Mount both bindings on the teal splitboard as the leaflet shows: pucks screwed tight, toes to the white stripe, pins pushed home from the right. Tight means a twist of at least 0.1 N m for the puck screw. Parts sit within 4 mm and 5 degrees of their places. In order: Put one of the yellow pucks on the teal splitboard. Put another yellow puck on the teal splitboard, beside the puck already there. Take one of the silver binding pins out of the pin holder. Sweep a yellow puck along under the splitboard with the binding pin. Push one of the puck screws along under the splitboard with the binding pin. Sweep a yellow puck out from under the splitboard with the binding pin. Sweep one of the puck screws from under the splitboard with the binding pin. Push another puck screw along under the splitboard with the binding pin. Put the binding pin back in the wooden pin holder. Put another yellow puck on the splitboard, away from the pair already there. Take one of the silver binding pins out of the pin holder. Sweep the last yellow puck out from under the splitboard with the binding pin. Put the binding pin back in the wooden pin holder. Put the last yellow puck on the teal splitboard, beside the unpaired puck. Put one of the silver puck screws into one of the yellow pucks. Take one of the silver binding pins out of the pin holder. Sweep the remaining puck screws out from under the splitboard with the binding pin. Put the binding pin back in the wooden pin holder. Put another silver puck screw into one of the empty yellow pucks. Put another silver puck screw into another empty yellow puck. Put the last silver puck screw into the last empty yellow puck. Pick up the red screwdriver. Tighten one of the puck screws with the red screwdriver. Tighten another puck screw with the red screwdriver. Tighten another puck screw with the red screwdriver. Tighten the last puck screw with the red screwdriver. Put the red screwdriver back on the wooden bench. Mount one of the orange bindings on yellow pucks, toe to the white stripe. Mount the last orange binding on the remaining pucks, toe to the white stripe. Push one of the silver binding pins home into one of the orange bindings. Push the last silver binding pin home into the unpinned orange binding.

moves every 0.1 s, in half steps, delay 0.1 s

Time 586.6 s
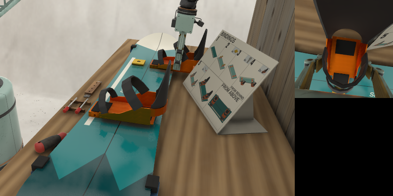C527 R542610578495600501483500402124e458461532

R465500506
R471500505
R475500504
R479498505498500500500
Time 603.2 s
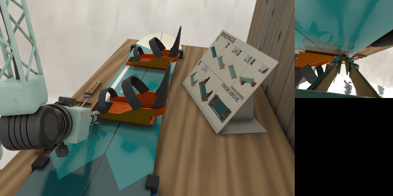C527 R460613441517544588402500518012e416465394

R501500508
R501500508
hold
hold
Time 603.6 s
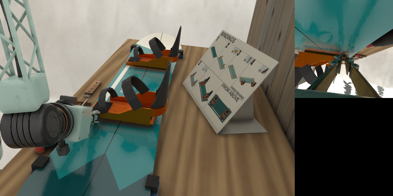C527 R460613441516544588402500518012e416464395

R499500506
R499500504502500500510
R499500504502500500507
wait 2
R502500502
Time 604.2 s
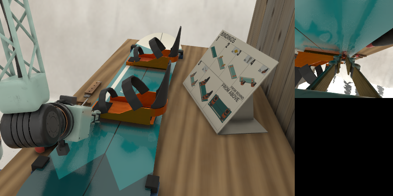C527 R460613442516544588402500518019e416465395

R502490500
R502480500
R500474500
R500474498
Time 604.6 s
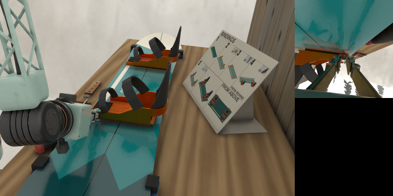C527 R460610442516544588402500518020e416463395

R498476488
R496476473
R493460456
R490444450
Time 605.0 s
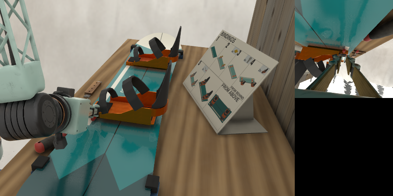C527 R459605438516544588402500518020e412460396

R484440463
R476454488502498500508
R464492533
R454534569
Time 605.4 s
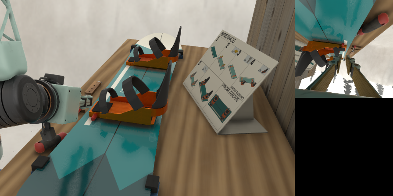C527 R455594432516544588402500518020e404453397

R451554589502498500500
R451552585500496500500
R460544572
R468534556
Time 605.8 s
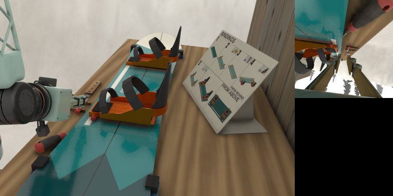C527 R445604450516543589401501517028e407454398

R480522533
R489512516
R497504506
R500502502500498502500
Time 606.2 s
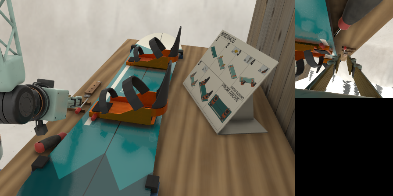C527 R441608456515543589401501516028e410456399

hold
hold
hold
hold
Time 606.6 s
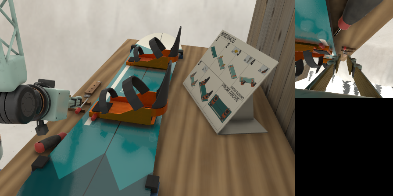C527 R441608456514543589401500516028e411456399

hold
R502516511
R503532521
R504540525
R503536521498502500500
R501530516
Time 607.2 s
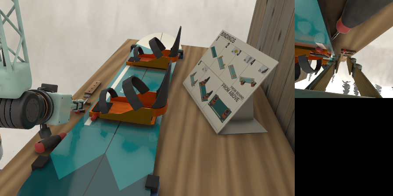C527 R442614460514543589401500516028e415461398

R500524512
R501516506
R502510502
hold
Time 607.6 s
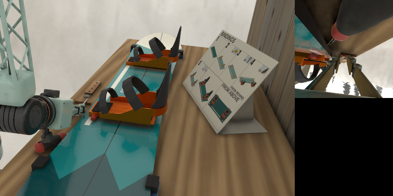C527 R442619462515544589401500516028e419465397

R500502500
R500500500500500500472
hold
hold
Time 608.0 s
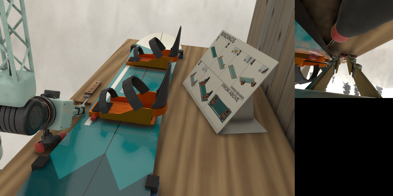C527 R442620463515544589401500516028e419465397

hold
hold
hold
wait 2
R500474500
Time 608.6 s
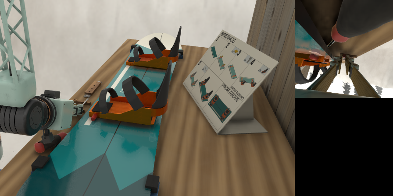C527 R442620462515544589401500516012e419465397

R501448504
R510434528496500497500
R523438555497500495500
R533446581499498494500
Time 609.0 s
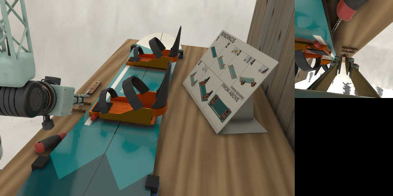C527 R444609466515546588401501517012e415456403

R540456590501500494500
R544466599503500494500
R544472601503502494500
R544478603503502494500
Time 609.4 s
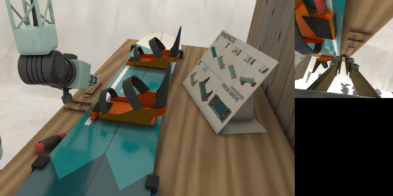C527 R453600486515547587401504515012e416446423

R544484603
R545492605505502497500
R545500605506502499500
R546508603506502501500
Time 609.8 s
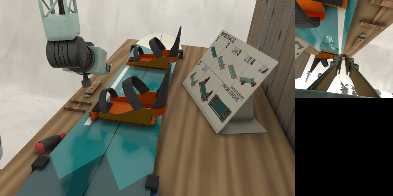C527 R462597508515546587401506514012e422443442

R546514603506502501500
R546522603506502503500
R542530598
R539534585504504503500
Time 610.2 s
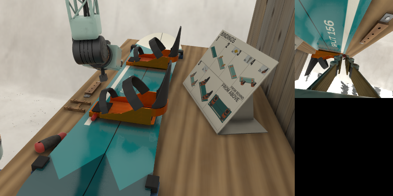C527 R472601530513545589401502514012e432447458

R531536570502504502500
R518540548502504502500
R510542528
R504534511
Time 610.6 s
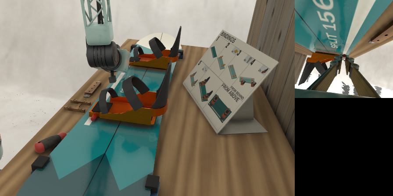C527 R477608543513544589401500514012e441455470

R501522504
hold
hold
R500500500
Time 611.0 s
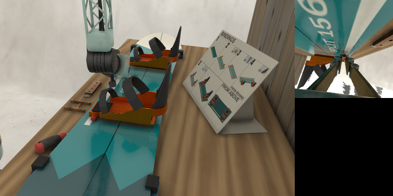C527 R477612544514543589401500515012e445459471

hold
hold
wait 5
R505500507
R508500513
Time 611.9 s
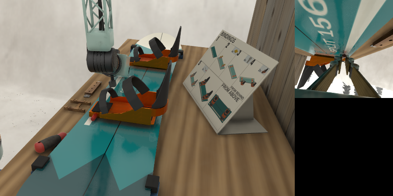C527 R477612544514544589401500515012e445459471

R505500517
R503500517
R502500514
R502500512
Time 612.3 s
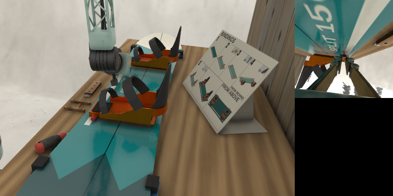C527 R479612548514544589401500515012e445459474

hold
R501500504
hold
hold
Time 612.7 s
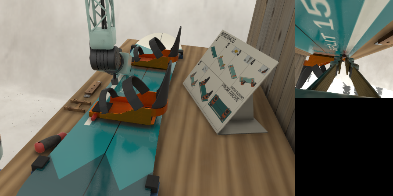C527 R479612549514544589401500515012e445459475

R502500511
R504500523
R504500535
R506498537
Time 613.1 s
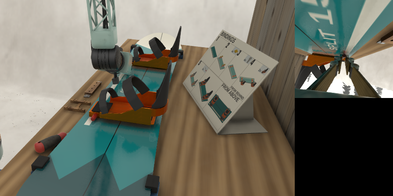C527 R479612553514544589401500515012e446459477

R507500544
R507500544
R507500542
R506498537
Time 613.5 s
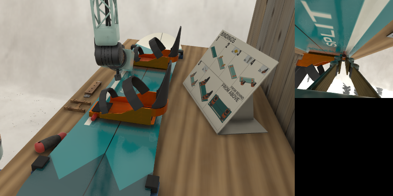C527 R481612562514544589401500515012e446459485

R505500531
R502500525
R501500518
R501500516
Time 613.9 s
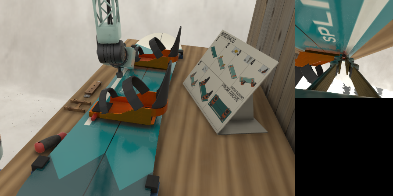C527 R482612568514544589401500516012e445460491

R500500512
R501500508
hold
hold
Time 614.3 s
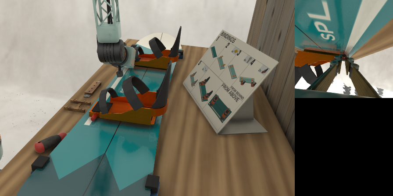C527 R482612570515544589401500516012e445460493

hold
R499500506
R501500508
R500500510
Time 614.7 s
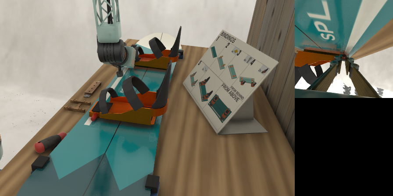C527 R482612570515544589401500516012e445460493

hold
hold
R501500506
R499500504502498500510
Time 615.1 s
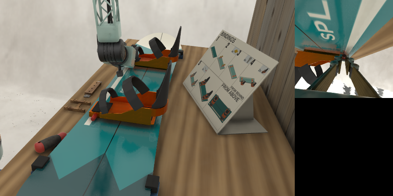C527 R482612570515544588401500516012e445459493

R499500504502498500507
hold
R503500505
R503498505
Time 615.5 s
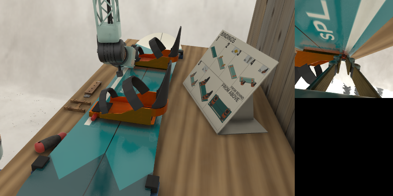C527 R482612570514544589401500516019e445460493

R501490504
R502478502
R502472502
R504470503
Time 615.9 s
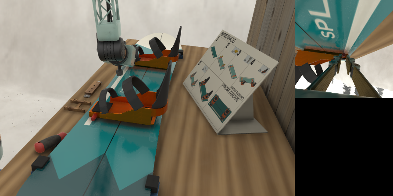C527 R482610570514544589401500516019e444458492

R501478494
R497478479
R494468461
R492452448500500500540
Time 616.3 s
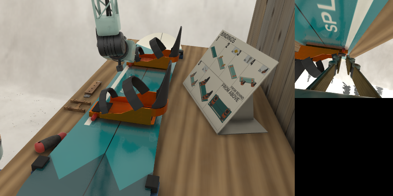C527 R481604566514544589401500515020e439452489

R491430444
R490412448
R492404450
R493406456
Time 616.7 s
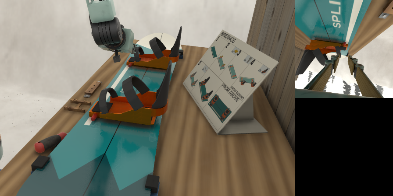C527 R479586554514544589401500516053e424439480

R495422467
R496440477
R498462486
R499480494
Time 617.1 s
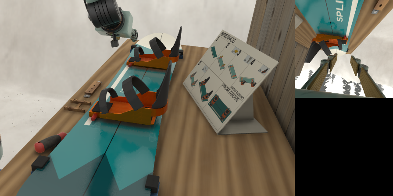C527 R479574549514545588401500516060e414431477

R500494498
hold
hold
hold
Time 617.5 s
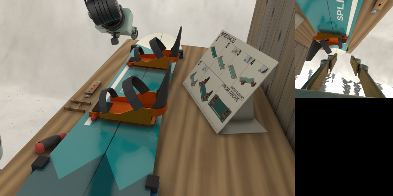C527 R479572548514544589401500515060e412430476

hold
hold
hold
hold
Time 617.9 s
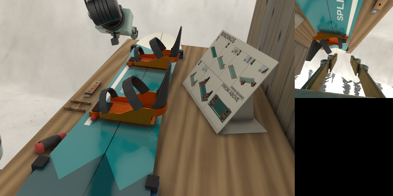C527 R479572548514544589401500515060e412430476

hold
hold
hold
hold
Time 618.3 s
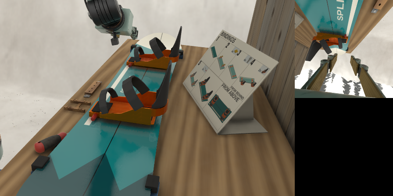C527 R479572548514544589401500515060e412430476

done
